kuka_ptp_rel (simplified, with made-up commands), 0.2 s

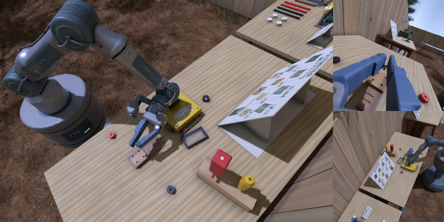R joints -46 54 95 -64 97 -30, 520 186 104, 34 -93 -12, -94 -35 3, 8. Torso joints 100. Base. Camera 837 185 697, -49 25 -84, 62 78 -13

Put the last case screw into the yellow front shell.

PTP_REL {A1 -0.08, A2 0.19, A3 -0.28, A4 0.02, A5 0.14, A6 -0.12}
GRIP(5.8)
SET_base({forward 2.2, left 13.1, turn_left 0.02})
